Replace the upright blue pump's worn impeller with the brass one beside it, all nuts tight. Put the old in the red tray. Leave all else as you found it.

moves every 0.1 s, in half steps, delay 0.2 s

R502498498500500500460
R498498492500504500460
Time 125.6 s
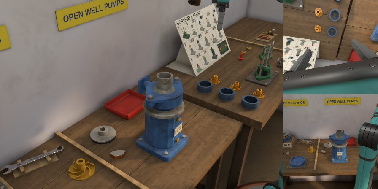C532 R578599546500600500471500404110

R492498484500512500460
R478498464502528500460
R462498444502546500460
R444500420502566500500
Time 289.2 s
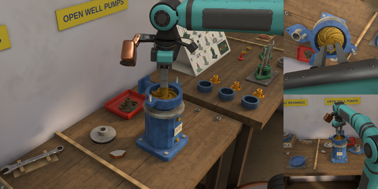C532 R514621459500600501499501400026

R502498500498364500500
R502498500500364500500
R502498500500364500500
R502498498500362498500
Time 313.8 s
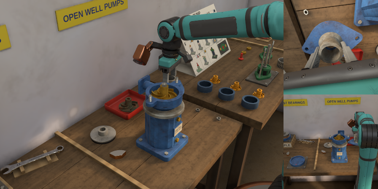C532 R523647509500600500450500413054

R494350452500464502500
R490366436500476500500
R486384420500490500500
R480408398500508500500
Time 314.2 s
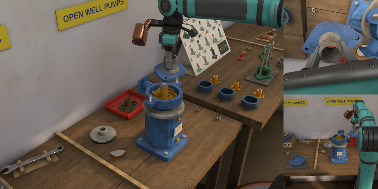C532 R523622503500600500472500404054

R477428380500524502500
R475450370500536502500
R475468372500540500500
R477482384500540500500
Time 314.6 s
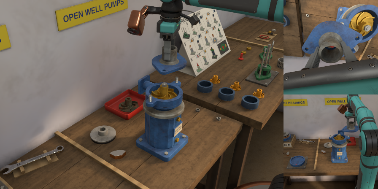C532 R520608489500600500469500405054

R478490398500536500500
R484496414500532500500
R488500432500526500500
R492512456500518500500
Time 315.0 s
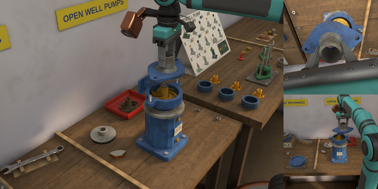C532 R515606466500600500446500416054

R496522478
R500524492
R502516496
R502504498
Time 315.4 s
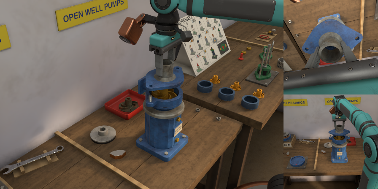C532 R514610459500600500438500422054

hold
hold
hold
hold
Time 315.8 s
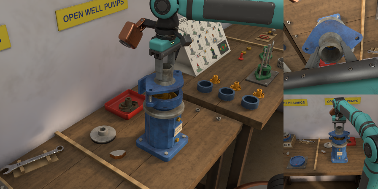C532 R514612459500600500438500422054

R502492500
R502494500
R502498500
R502502500
R502504498
R502504498
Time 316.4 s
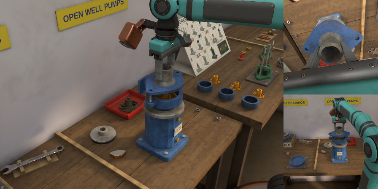C532 R514613459500600500438500422054

R502502498
R502502500
R502504500
R502504500
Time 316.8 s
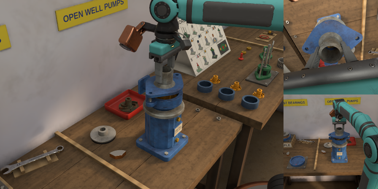C532 R514615459500600500438500422054

R502504498
R502502498
R502502498
R502502500
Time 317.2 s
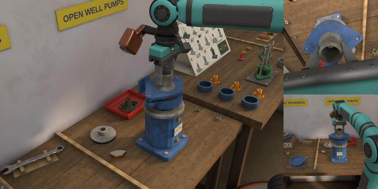C532 R514618459500600500438500422054

R502504500
R502504500
hold
hold
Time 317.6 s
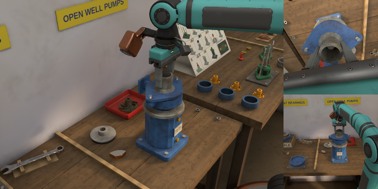C532 R514620459500600500438500422054

hold
R502500498500500500514
hold
hold
hold
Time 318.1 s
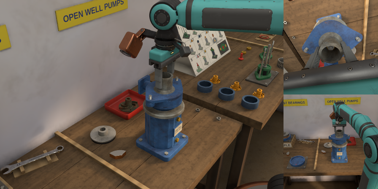C532 R514620459500600500438500422062

R500492500
R502480500
R502460500
R502442498
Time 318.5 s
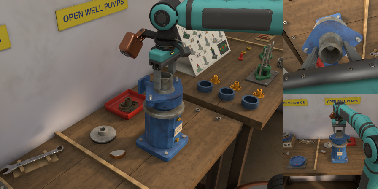C532 R514620459500600500438500422068

R508438510500494502500
R522448530500480500500
R540464562500462500500
R560480590500442500500
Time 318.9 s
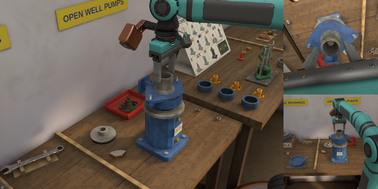C532 R514612460500600500438500421068

R571500610500434500460
R581526616502432500500
R581556610502438500500
R578582600502448500500
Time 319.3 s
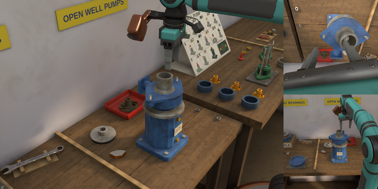C532 R522608473500600499464499407066

R572604586502460498500
R566618574502470498500
R562628562502478498500
R560634556500484500500
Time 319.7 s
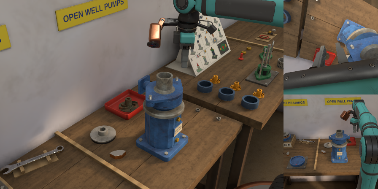C532 R534618490499600500494500400028

R556638550500486500500
R554638546500488500500
R552636542502490500500
R548628538502490500500
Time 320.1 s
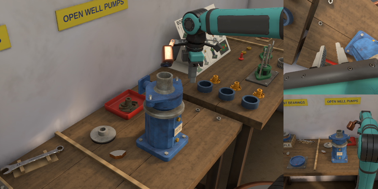C532 R545643502499600499508499400028

R542614532502490500500
R532594524
R522572516502496498500
R512548508
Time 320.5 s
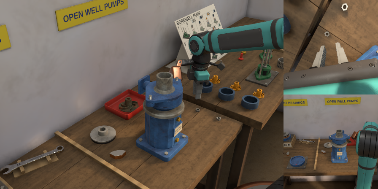C532 R552664509499600500514500401028

R506528502
R502512498500500500500
hold
hold
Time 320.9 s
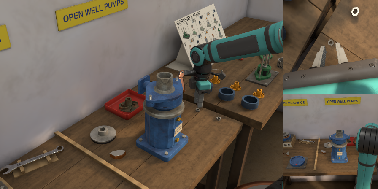C532 R556676512500600500517500401028

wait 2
R502506498
R502514498
R500526498
R500532500
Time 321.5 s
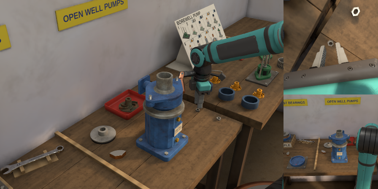C532 R556678512500600500516500401028

R500528500
R502522498
hold
hold
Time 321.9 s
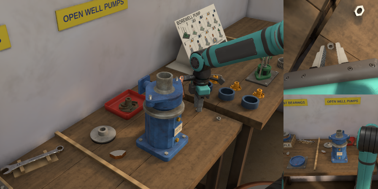C532 R556683512500600500516500401028

hold
R500498498500500500472
hold
hold
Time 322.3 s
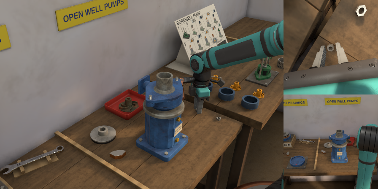C532 R556684512500600500516500401028

hold
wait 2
R502486500
R500468498
R492440496
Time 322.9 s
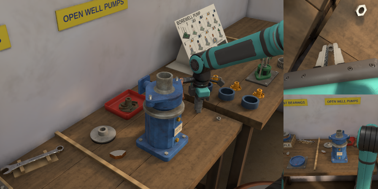C532 R556684512500600500516500401016

R484414490500502500500
R472386484
R464368478
R456358474500496500500
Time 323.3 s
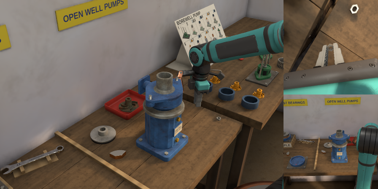C532 R554674511500600500516500401016

R450358468500490502500
R446362458500480502500
R440368448500470500500
R436378436500454500500
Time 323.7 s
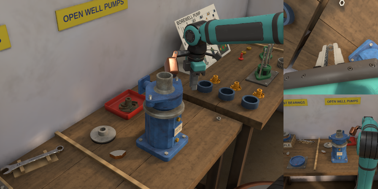C532 R546650507500600500519500402016

R430388424500440500500
R428398412498428500500
R428404402498422500500
R428410396498420500500
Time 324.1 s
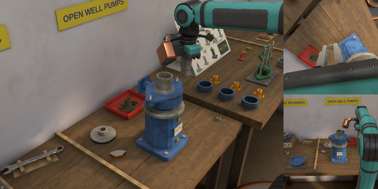C532 R535629495500600501546501411016

R431414394498422500500
R429420390498420500500
R427428386498416500500
R425450382498406500500
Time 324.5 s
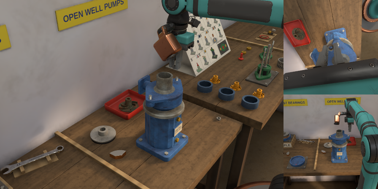C532 R523613478500600501581500442016

R425476380498398500500
R429512388498398500500
R438538402498404500500
R454556426498422500500
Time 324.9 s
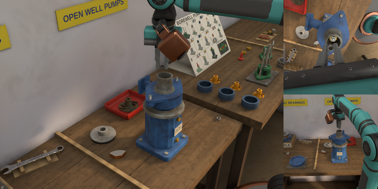C532 R512606460500600501599500486016

R470558450498444502500
R486550472500468502500
R494536488
R500518496500496500500
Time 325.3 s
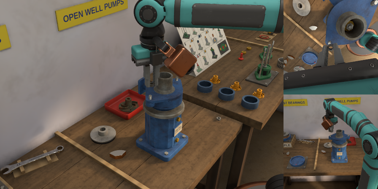C532 R502615445500600500593500537016

hold
R502500500
hold
hold
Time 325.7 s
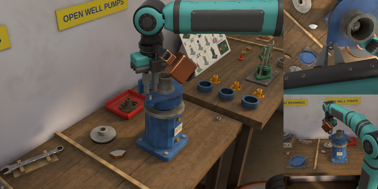C532 R502618444500600500591500541016

R502506500
R502512500
R502518500
R502520500
R502518498
R502512498500508500500
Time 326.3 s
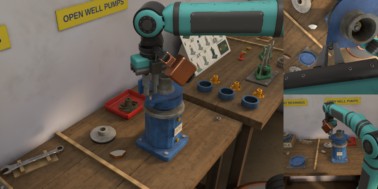C532 R502620444500600500591500541016

R502506498500546500500
R500500500500588500500
R500500500500620500500
R500500500500632502500
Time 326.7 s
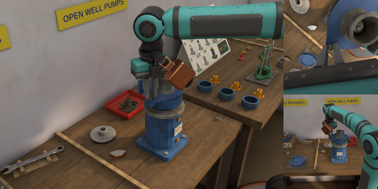C532 R502623444500600500594500533016

R500500500500636502500
R500500500500636502500
R502500500500636502500
R502500500500636502500
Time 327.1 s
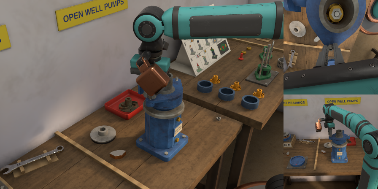C532 R502623444500600500592500460016

R502500500500636502500
R502500500500636500500
R502500500500636500500
R502500500500636500500
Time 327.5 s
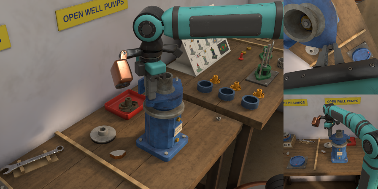C532 R502623444500600500534500406016

R502500500502636500500
R502500500502636500500
R502500500502636500500
R502500500500638500500
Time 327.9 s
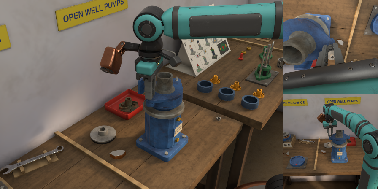C532 R502623444500600500454500411016

R502500500500638500500
R502500500500636500500
R502500500500636500500
R502500498500636500500
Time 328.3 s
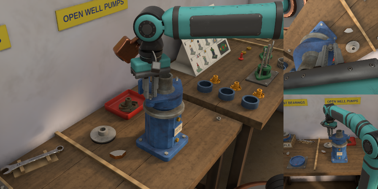C532 R502623444500600500404500473016

R502500498500636500500
R502500498500636500500
R502500498500636500500
R502500498500636500500
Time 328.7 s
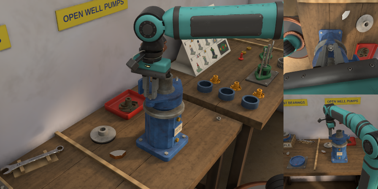C532 R502623444500600500415500552016

R502500498500634500500
R502500498500600500500
R502500498500556500500
hold
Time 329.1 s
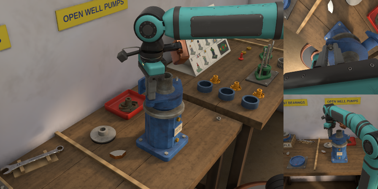C532 R502623444500600500479500598016

hold
hold
R502500500500500500510
hold
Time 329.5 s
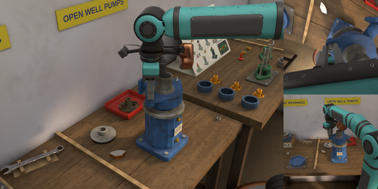C532 R502623444500600500504500600016

R502500500500496500500
R502498498500462500500
R502498498500418500500
R500496500500382500500
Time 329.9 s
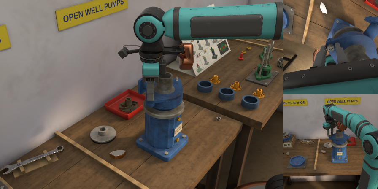C532 R502624444500600500503500600026

R500496500500368500500
R500496500500364500500
R502498498500362500500
R502498500500362500500
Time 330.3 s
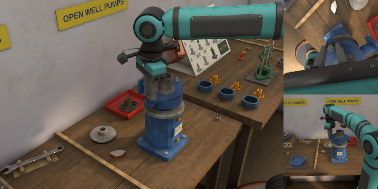C532 R502623444500600500447500585026

R502496500500362500500
R502496500500364502500
R502496498500364502500
R502498498500364502500
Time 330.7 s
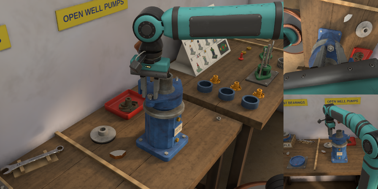C532 R502623444501600500402501518026

R502498500500362500500
R502498500500362500500
R502498500500362500500
R502498500500364502500
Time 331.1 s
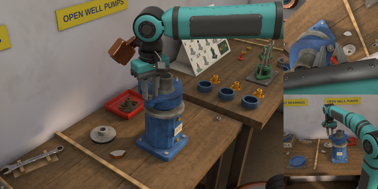C532 R502623444500600500420500440026

R502498500500364502500
R502498500500364500500
R502498500500362500500
R502498500500362500500
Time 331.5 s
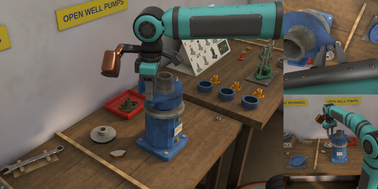C532 R502623444500600500491500400026

R502498500500362500500
R502498500500364500500
R502498500500364498500
R502498500500364498500
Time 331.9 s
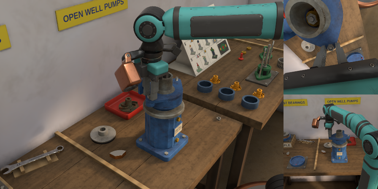C532 R502623444499600500560501420026

R502498498500362498500
R502498498500362500500
R502498500500392500500
R502498500500436500474
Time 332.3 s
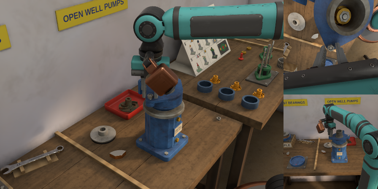C532 R502623444500600500600500500026

hold
hold
hold
hold
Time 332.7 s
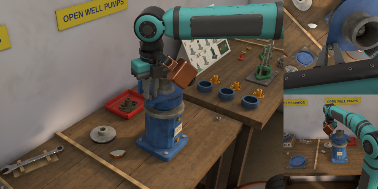C532 R502623444499600500588501547016

R502498500500530500500
R502498500500574500500
R502498500500612500500
R502498500500630500500
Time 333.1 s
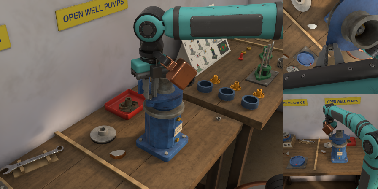C532 R502623444500600500590500544016

R502498500500636500500
R502498500500638500500
R502498500500638500500
R502498500500638502500
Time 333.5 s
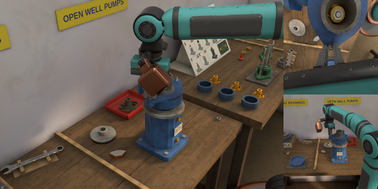C532 R502623444500600500593500464016

R502498498500636502500
R502498498500636502500
R502498498500636502500
R502498500500638502500
